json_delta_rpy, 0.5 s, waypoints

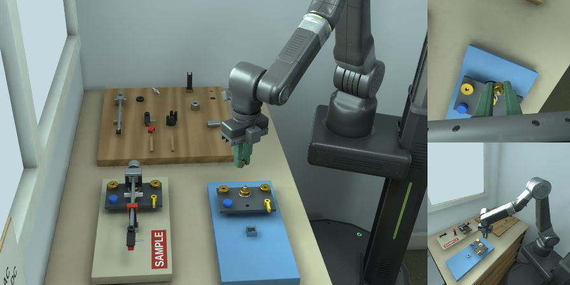R 326 431 116, 0 0 -100, -68 -73 0, 15. Base. Camera 162 1512 888, 18 -81 -55, -97 -24 4

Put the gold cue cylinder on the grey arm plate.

{"arm": {"position": {"x": -37.1, "y": 93.1, "z": -8.5}, "rotation": {"roll": 0.0, "pitch": 0.1, "yaw": 1.9}, "grip": 0.00}, "base": {"forward": -0.1, "left": 0.0, "turn_left": 0.0}}
